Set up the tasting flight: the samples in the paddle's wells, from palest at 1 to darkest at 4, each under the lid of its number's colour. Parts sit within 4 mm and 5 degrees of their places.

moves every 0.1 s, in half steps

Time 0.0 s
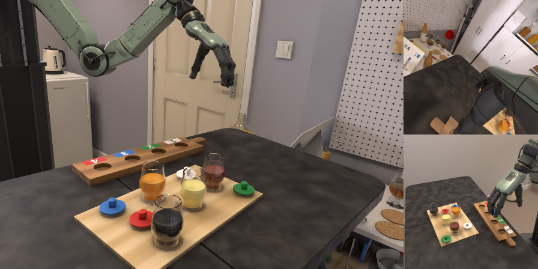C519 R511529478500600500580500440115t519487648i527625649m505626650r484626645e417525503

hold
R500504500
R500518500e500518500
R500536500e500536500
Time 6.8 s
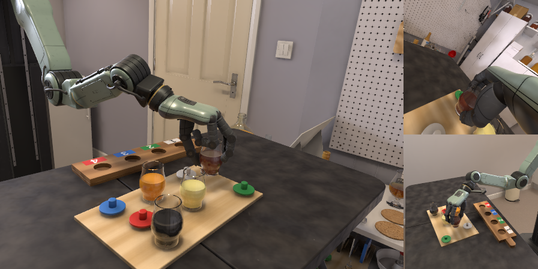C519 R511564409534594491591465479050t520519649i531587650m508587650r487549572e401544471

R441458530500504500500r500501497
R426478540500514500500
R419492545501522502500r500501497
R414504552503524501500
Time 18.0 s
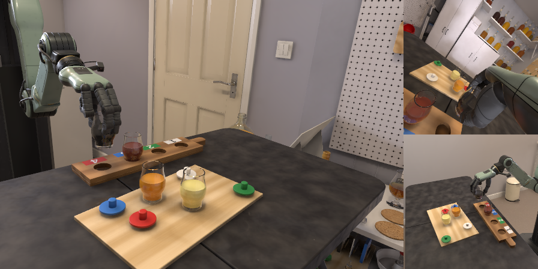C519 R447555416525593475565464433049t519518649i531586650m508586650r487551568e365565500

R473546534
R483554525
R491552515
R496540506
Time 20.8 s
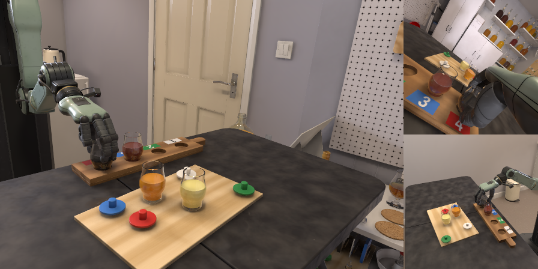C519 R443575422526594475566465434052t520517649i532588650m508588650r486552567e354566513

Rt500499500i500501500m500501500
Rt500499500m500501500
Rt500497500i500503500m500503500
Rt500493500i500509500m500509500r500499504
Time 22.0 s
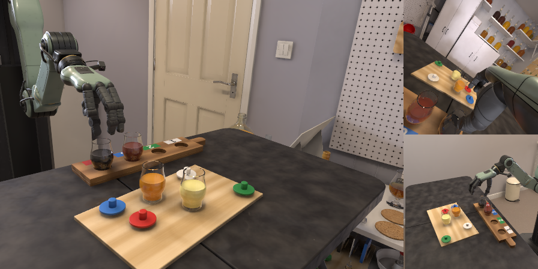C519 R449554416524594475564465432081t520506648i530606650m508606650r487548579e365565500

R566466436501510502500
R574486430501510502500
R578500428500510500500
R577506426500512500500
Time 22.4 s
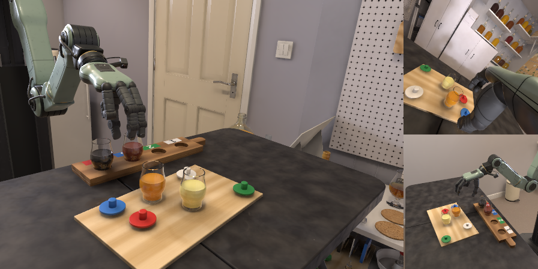C519 R463551402521594475560467427081t520506649i530606650m508606650r487548579e381559485

R571508429498512501500
R561512440497508499500
R546514456
R524514476
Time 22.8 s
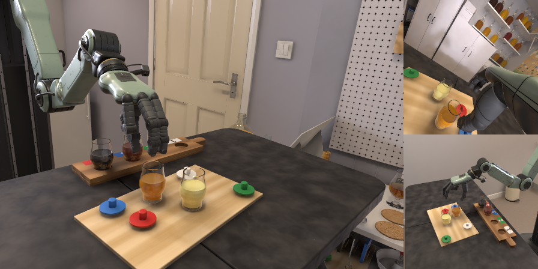C519 R477554388519595474556467424081t520506649i530606650m508606650r487548579e391552477

R509512490
hold
hold
hold
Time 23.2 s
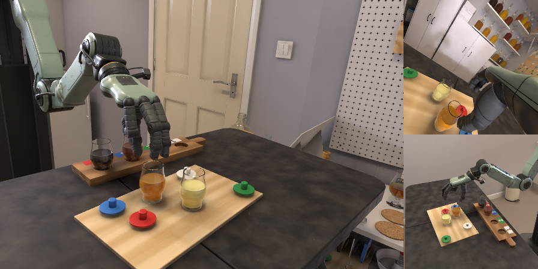C519 R478555388520594473556467424081t520506649i530606650m508606650r487548579e391552476

hold
hold
R498500501500496500500
R497498503500492500500
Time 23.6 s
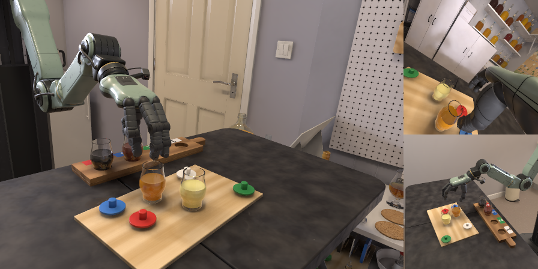C519 R477555388520594473557466425081t520506649i530606650m508606650r487548579e391552476

R495498504500484500500
R495498502500480500500
R495498502500482500500
R496500502499488498500
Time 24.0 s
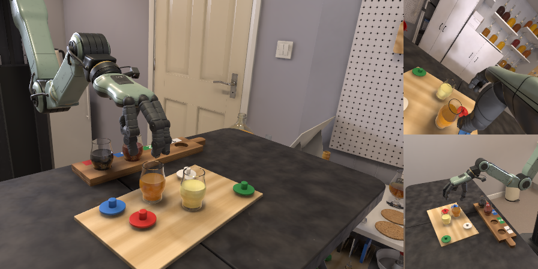C519 R476555389524594476566466433081t520506649i530606650m508606650r487548579e389552475

hold
R500500500500498500500
R500498500
hold
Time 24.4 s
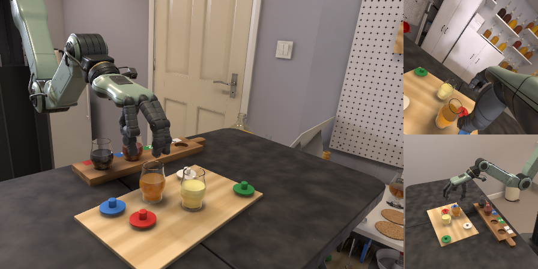C519 R476555389524594476568466435081t520506649i530606650m508606650r487548579e388552475

hold
R504510505t500504500i500499499m500497499
R508524508t500505500i500497499m500495499
R512546512t500505500i500496500m500495500
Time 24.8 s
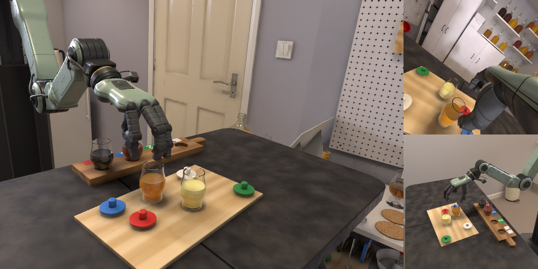C519 R477557389524594476567466435076t520509649i530604650m508603649r487548579e388553476

R514560516502500499500t500505500i500494500m500495500
R510564513t500505500i500494500m500495500
R505560506500500500500i500495500m500495500
R502546504t499504500i500495500m500495500
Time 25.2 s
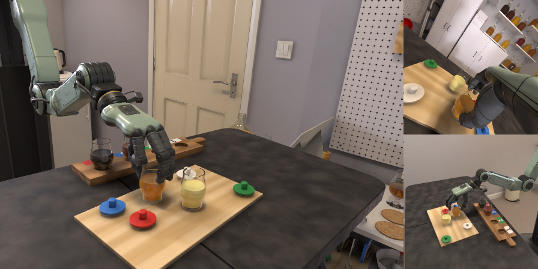C519 R480572392524594477568467434062t520515649i530597650m508596650r487548579e386555480

R501530502t499504500i500495500m500495500
R500514500t500504500i500495500m500495500
Rt500504500i500495500m500495500
Rt500504500i500496500m500495500
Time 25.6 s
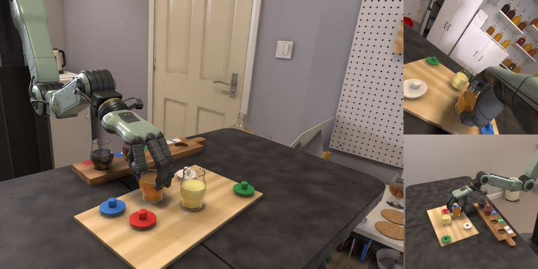C519 R480575392524594477568466434053t519519649i530591650m508591650r487548579e385556481

Rt500499500i500495500m500501500
Rt500502500i500499500m500499500
Rt500507499i500498500m500497499r500500498
Rt501513498i500496499m500494498r500500496
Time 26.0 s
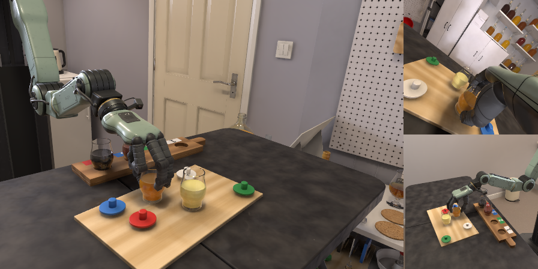C519 R480575392524594477568466434051t519520649i531590650m508590650r487548578e385556481

Rt501513498i500495499m500494498
Rt501513499i499493499m500493499r500500496
R500488500r500500497
R500474500r500500497
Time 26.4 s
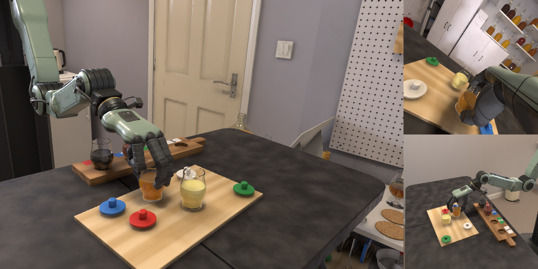C519 R480573392524594477568467434050t520520649i530589650m508590650r487548573e385556481

R501452502t501513498r500501497
R500434511
R498436534r500501497
R493448558500498500500
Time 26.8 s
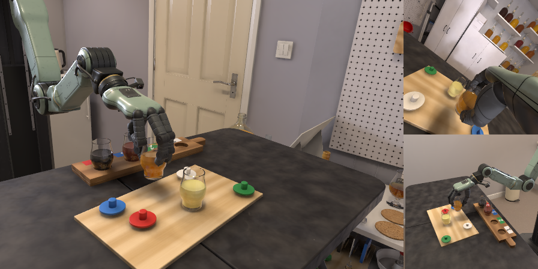C519 R479561397525594477568466435050t520520649i530589650m508589650r487549570e387555480

R491462578500490500500r500501498
R490474592500482500500
R490486601501480502500r500502499
R491490603501480502500
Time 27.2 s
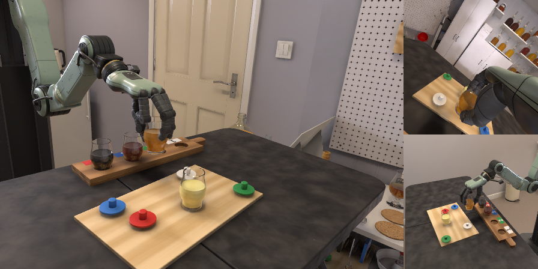C519 R477556418527594479575466443050t520520649i530589650m508589650r487551568e382559488

R491496603503480501500
R490502605503480501500
R489510599500480500500
R492516589500480500500
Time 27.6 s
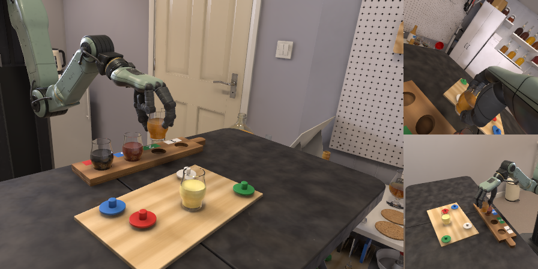C519 R475557440530594483582466455050t520520649i530589650m508589650r487552568e375563498

R492522576503486501500
R495528562
R497540547502498499500
R498546534
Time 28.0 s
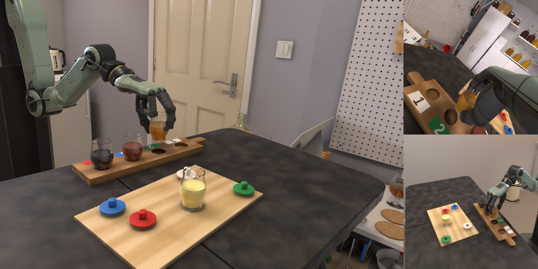C519 R475564452530594485584466458050t520520649i530589650m508589650r487552568e367565505

R497542519
R499530507
R499516503
hold
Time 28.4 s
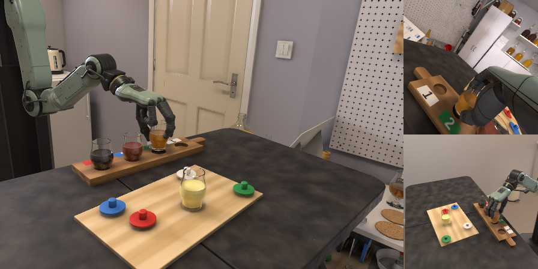C519 R474570454531594485584466458050t520520649i530589650m508589650r487552568e363566508

hold
hold
hold
hold
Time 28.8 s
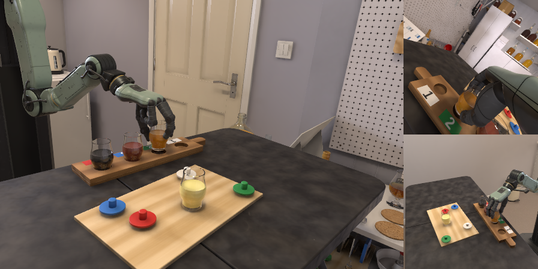C519 R474570454531594485584466459050t520520649i530589650m508589650r487552568e363566508

R500502500
R502506499
R500510500
R500510500
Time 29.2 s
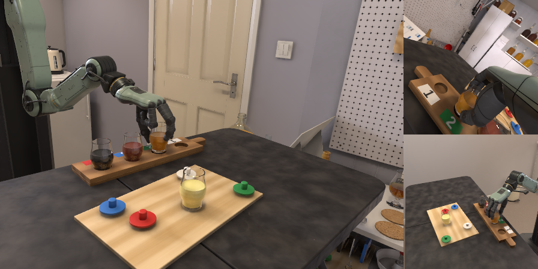C519 R474572454531594485584466459050t520520649i530589650m508589650r487552568e362566509

R500510500t500513498i500495499r500500499
R500508500
R500508500
R500508500
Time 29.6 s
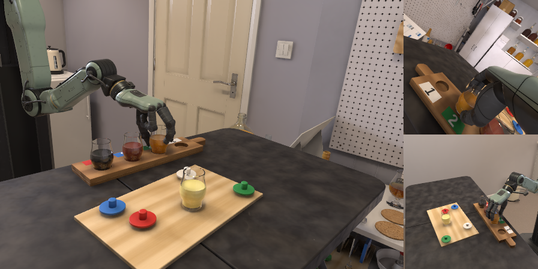C519 R475574454531594485584466459050t520520649i531589650m508589650r487552567e361566509

R498508501
R498508501
hold
R500502500
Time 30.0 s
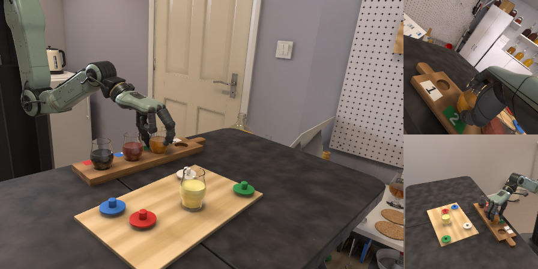C519 R474575454531594485584466459049t520521649i531589650m508590650r487552567e361566509

hold
hold
R500498500
hold
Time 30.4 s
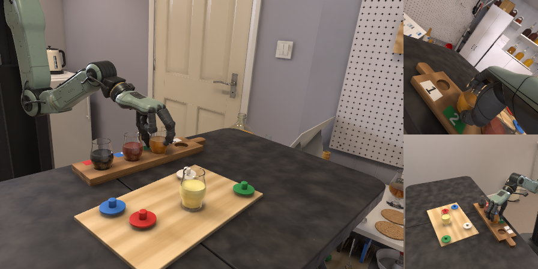C519 R474575454531594485584466459050t520521649i531589650m508590650r487552567e361566509

R500500500
hold
hold
hold
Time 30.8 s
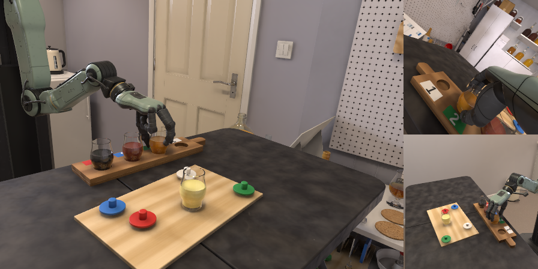C519 R474575454531594485584466459050t520521649i531589650m508590650r487552567e361566509

hold
R500498500
hold
R500500500500498500500t500506499i500497499m500497499
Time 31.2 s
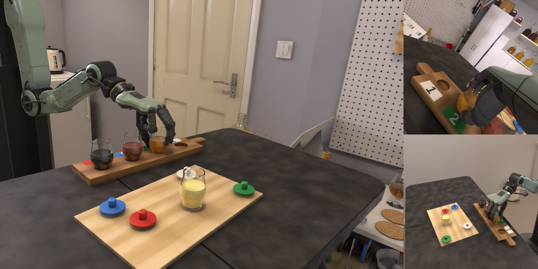C519 R474575454531594485585466459050t520521649i531589650m508590650r487552567e361566509

R500502500t500499500i500501500m500500501
R500502500500498500500m500501500
Ri500501500
R499502498t500499500i500501500m500501499
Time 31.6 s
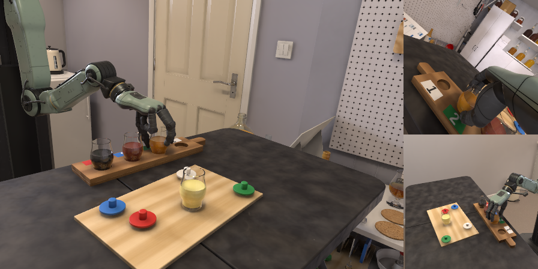C519 R475575454531594486585466460053t520519649i531591650m508592650r487552567e361566509

Rt500498500i500501500m500501500
Rt500495500i500505500m500506500r500499501
Rt500492500i500508500m500509500r500498506
R500498500t500491500i500511500m500510500r500499507
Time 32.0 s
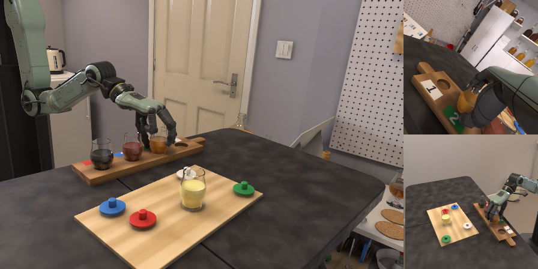C519 R474575454531594486585466460065t520514649i531598650m509599650r487550571e361566509

R500488500t500489500i500510500m500509500r500500508
R501474502500502500500t500490500r500499506
R501452497t500496500r500498505
R503434492t500501500
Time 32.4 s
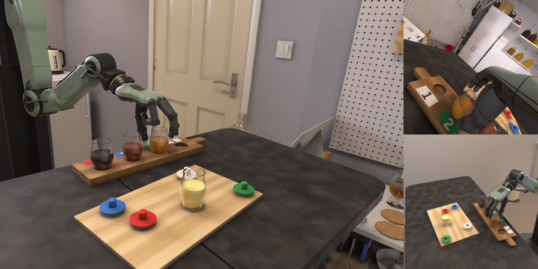C519 R475567453531594485585466459082t519504649i531606650m509606650r487548579e363566508

R511434471
R520442447500502500500
R527456427500506500500
R530468414500510500500
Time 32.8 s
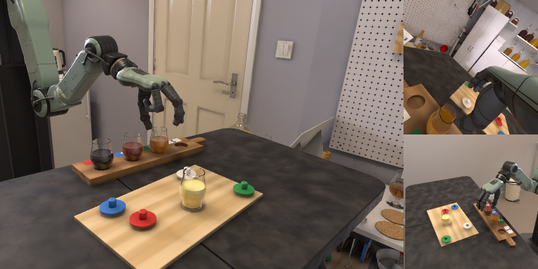C519 R479556441530594485583466457081t520506649i531606650m509606650r487548579e375563499

R533480407500514500500
R535486401498514501500
R536492399497512499500
R537496400499512498500
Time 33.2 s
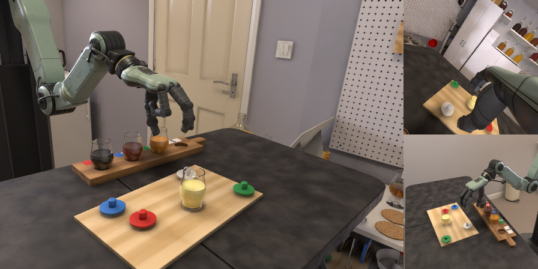C519 R487553419528594482579466449081t520506649i531606650m509606650r487548579e387557487

R535498401499512498500
R535498401497514499500
R536500403497516499500
R535500406497514497500
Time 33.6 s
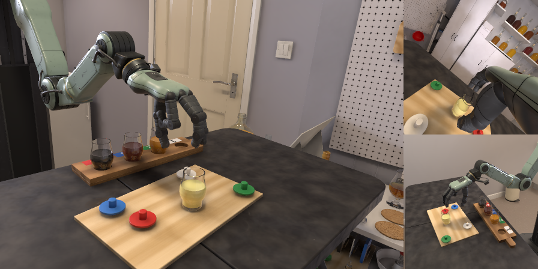C519 R495553397526594479573466441081t520506649i531606650m509606650r487548579e396549475

R529502417497508497500
R523506433497504499500
R514508459
R507510482
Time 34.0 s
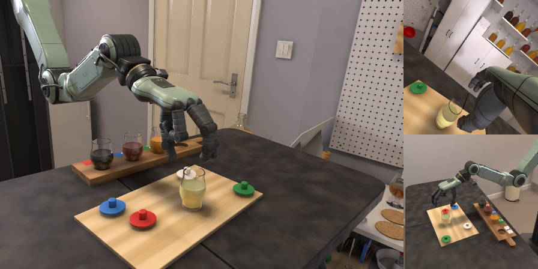C519 R499554384526594478572466439081t520506649i531606650m509606650r487548579e401542467

R503508497
hold
R501502502
hold
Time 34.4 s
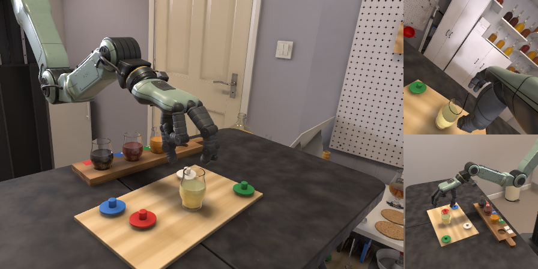C519 R499555384526594477572465439081t520506649i531606650m509606650r487548579e401542467

hold
hold
R502510505t500501500i500497500m500499500
R506524508t500505500i500494500m500495500
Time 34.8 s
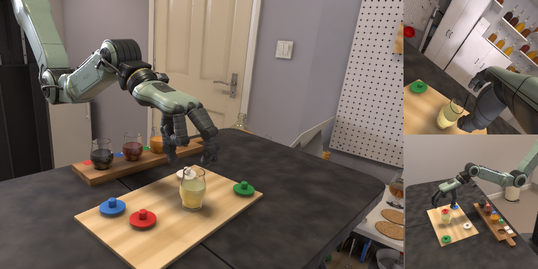C519 R499557384526594477571465439079t520507649i531604650m509606650r487548579e401543468

R510544513i500494500
R514558516t500504500i500494500m500495500
R510562513t500504500i500494500m500495500
R505560506t500504500i500495500m500495500
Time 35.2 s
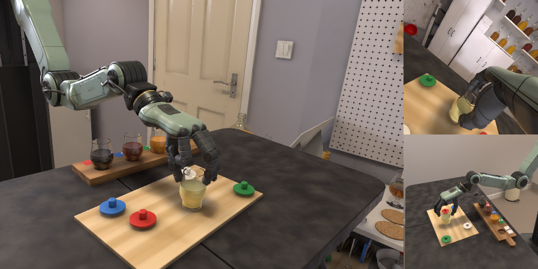C519 R502569387526594477572465439066t520513649i531596650m508599650r487548579e400545471

R502548504499500498500t500504500i500495500m500495500
R498530501t500504500i500495500m500495500
R498514501t500504500i500495500m500495500
Rt500504500i500495500m500495500
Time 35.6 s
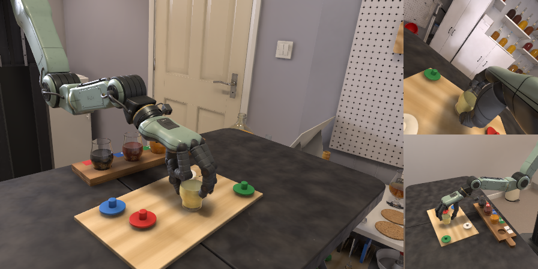C519 R502575387527594477571465439056t520517649i531591650m508593650r487548579e399546472

Rt500504500i500499500m500495500
R500500500t500504500i499501500m500494500
Rt500501500i499500500m500499500
Rt500505500i499496500m500498499r500500499
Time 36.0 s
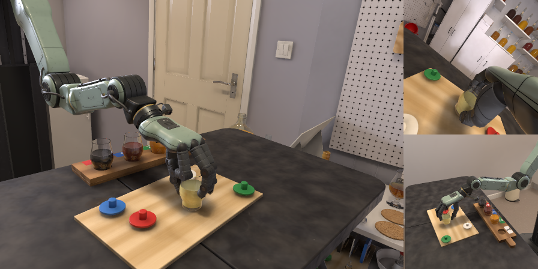C519 R502575387527594477571465439052t520519649i531591650m508590650r487548579e399546472

Rt500510498i500494499m500496498r500500497
Rt501513498i500493499m499493498r500500496
R500498500r500500496
R500488500t501513498i499493499m500493498r500500497
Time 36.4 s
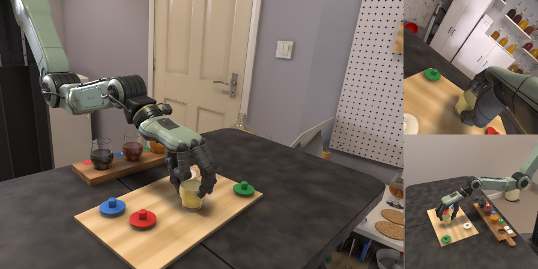C519 R502575387527594477571465439050t520520649i531589650m508588650r487548575e399546472

R500472500500502500500r500500497
R499452503r500501497
R499438512
R496438535t500514498m500494499r500501497
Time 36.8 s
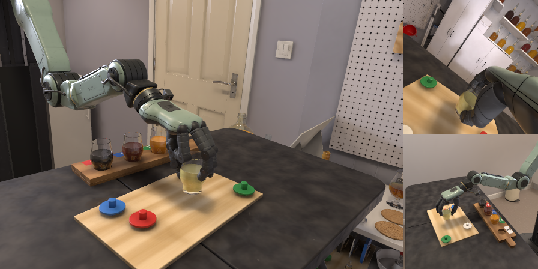C519 R501564389527593477571464439049t520520648i531588650m508588649r487549571e400546472

R492448556501498502500
R489464575501492502500r500501497
R489474588500484500500
R486484596500482500500
